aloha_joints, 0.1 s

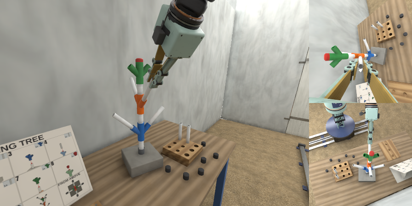R joints -15 33 119 -111 26 51, 877 82 472, 65 -25 -72, -67 27 -70, 20. Torso joints 157. Camera 511 494 534, 63 -73 -27, -75 -66 1
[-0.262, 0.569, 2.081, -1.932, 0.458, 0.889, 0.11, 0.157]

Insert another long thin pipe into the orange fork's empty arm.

[-0.253, 0.588, 2.070, -1.964, 0.458, 0.913, 0.00, 0.157]
